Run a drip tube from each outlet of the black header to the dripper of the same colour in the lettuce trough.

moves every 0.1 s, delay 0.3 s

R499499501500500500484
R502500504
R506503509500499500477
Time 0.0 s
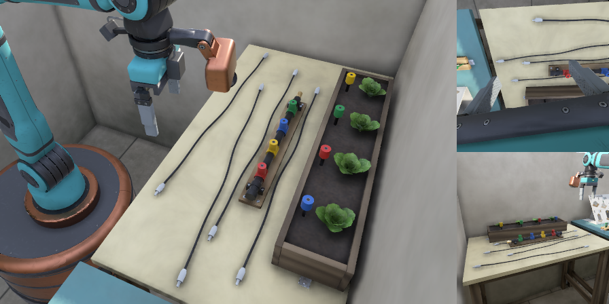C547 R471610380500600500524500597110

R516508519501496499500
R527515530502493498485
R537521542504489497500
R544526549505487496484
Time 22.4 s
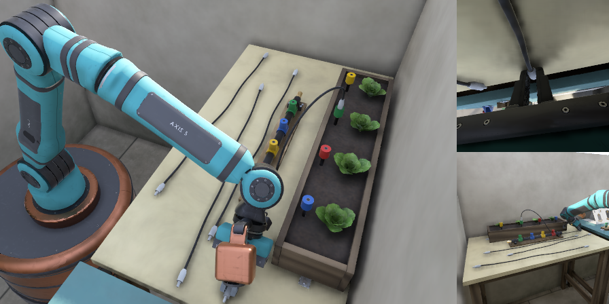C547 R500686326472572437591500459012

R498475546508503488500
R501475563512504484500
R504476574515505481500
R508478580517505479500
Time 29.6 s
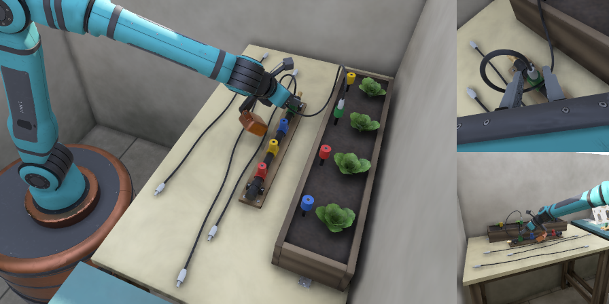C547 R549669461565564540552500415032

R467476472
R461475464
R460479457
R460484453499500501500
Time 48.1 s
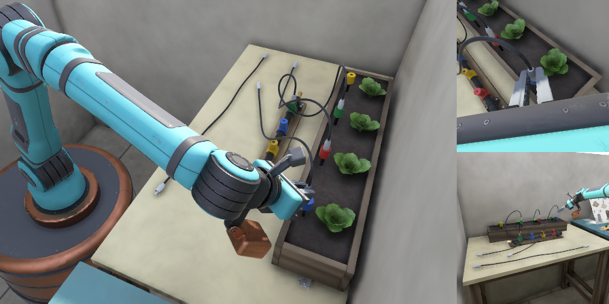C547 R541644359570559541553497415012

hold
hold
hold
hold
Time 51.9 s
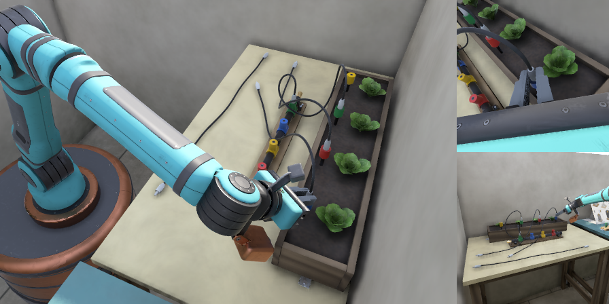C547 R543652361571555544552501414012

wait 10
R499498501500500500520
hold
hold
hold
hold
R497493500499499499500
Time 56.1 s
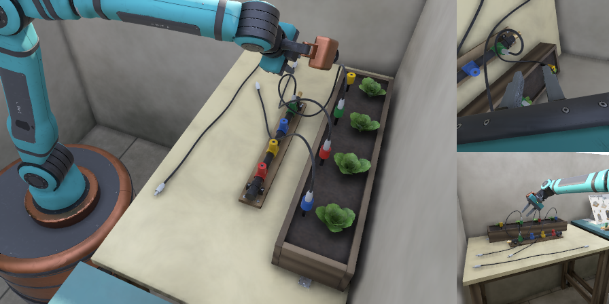C547 R545635457548572550533432565032

R513528561486471486500
R512530560486471486500
R513531560487470486500
R513533559487470486500
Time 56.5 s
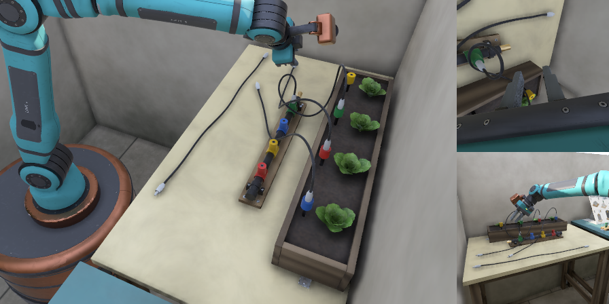C547 R550645480542574552494445583032

R513534558488470485500
R512536556488470485500
R512537555489470485500
R512537554489470485500
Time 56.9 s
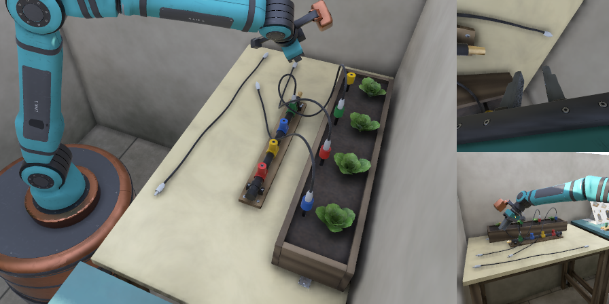C547 R554654497537576553463460584032

R512537551490470485500
R510534544491471486500
R507530536492474488500
R504522526495480491500
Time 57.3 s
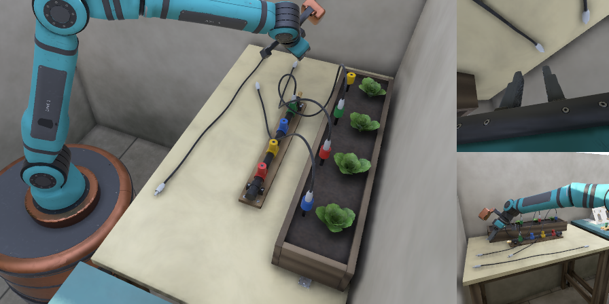C547 R559668517531578554428482567032

R501514518497487494500
R500507509499493496500
hold
hold
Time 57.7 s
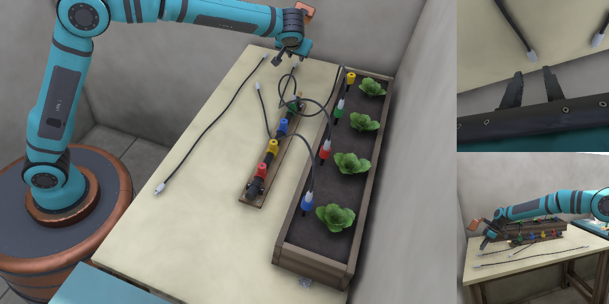C547 R562677528526579555412497547032

R499498500500500500500
hold
hold
R499504499503500499500
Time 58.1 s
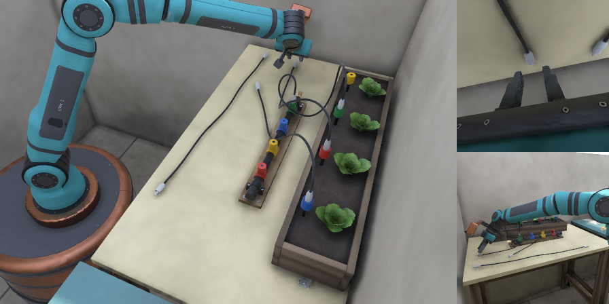C547 R562679531526579556409500541032

R499509499505499498500
R500514498506499498500
R500514498505500498500
R500512499504500499500
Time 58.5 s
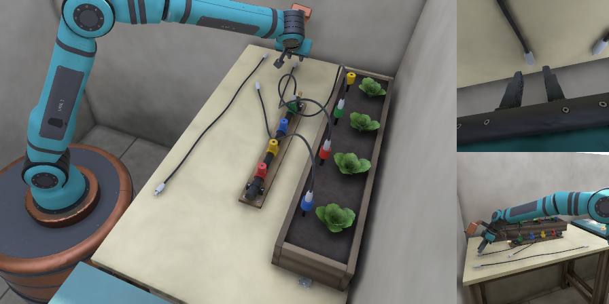C547 R562680531526579556409500541032

R499509499502500499500
R499506500
R499503499
R499501500
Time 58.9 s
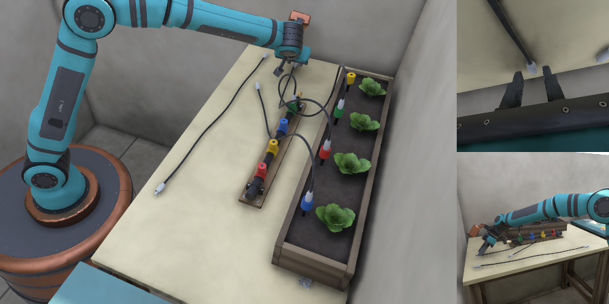C547 R562684531527575561409500541032

hold
R499499500500500500468
hold
hold
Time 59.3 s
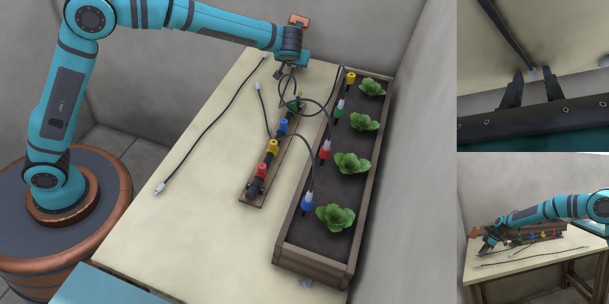C547 R562686531527574561409500541032

hold
hold
hold
hold
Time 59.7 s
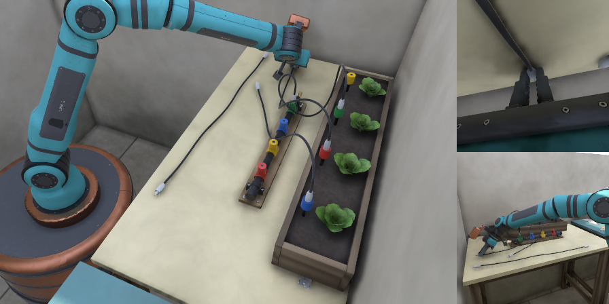C547 R562687531527574561409500541012

R499498499
R498497498
R498497497
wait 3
R499491498499500500500
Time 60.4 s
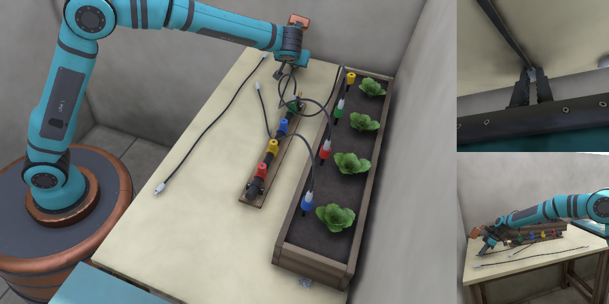C547 R562687530527574561409500541012

R498483495498499499500
R495468486493499499500
R491456476487498498500
R486446464481497498500
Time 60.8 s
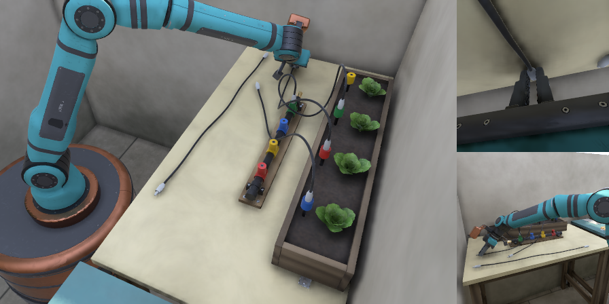C547 R562686530527575561409500541012

R483442454477496498500
R480442445475495498500
R479445439474495499500
R477449434474495499500
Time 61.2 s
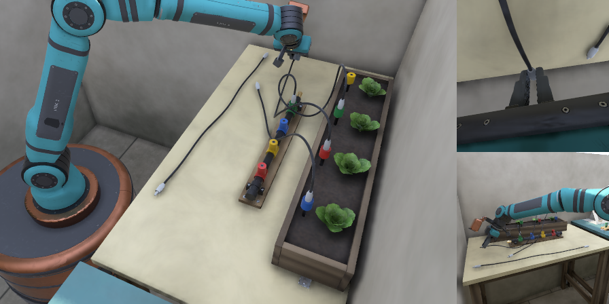C547 R559672522527582550408507538012

R476454430473495500500
R474459427473495500500
R473464425473494501500
R472469422474494501500
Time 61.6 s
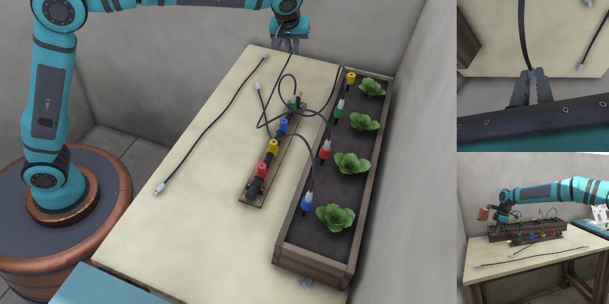C547 R553655503526593527406518528012

R472474420474494502500
R472480418474494503500
R472486418473494503500
R472492416473495504500
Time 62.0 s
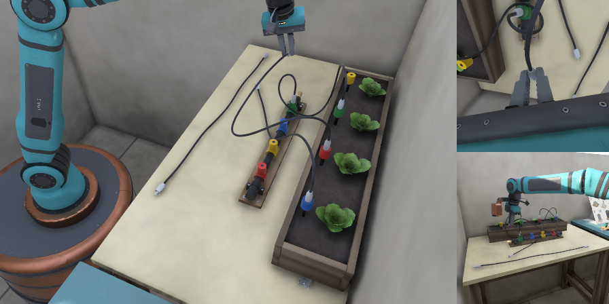C547 R544644479525597501404524516012

R471498417473495504500
R472505417474495505500
R473512418474495505500
R474519419474495506500
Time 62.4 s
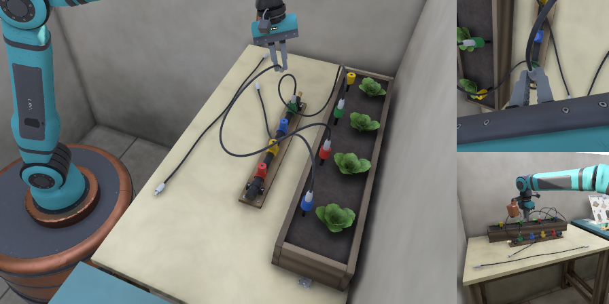C547 R536640453523594475403524502012

R476524422474495506500
R478531426474495507500
R481534432475496507500
R486536442476496507500
